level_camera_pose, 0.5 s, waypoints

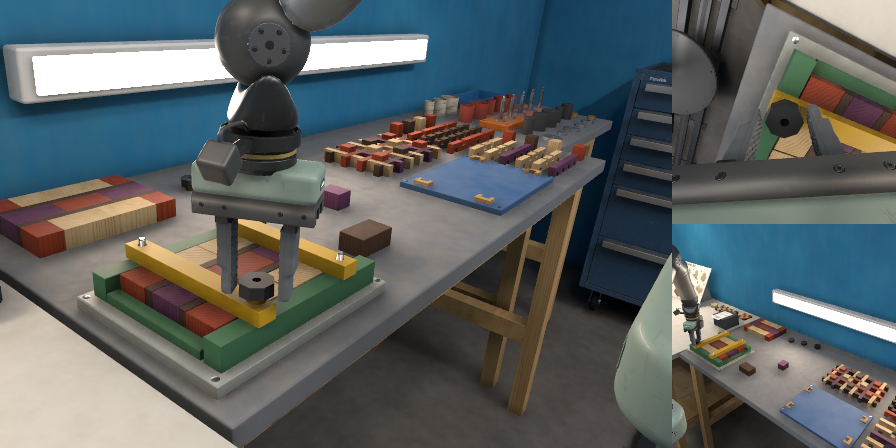R -56 267 486, 0 100 0, -99 0 15, 44. Base. Camera 351, 3 38 92, 100 -7 0
R486567372500600500401500515044 B500500500

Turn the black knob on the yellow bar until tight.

R486567372500600500448500414044
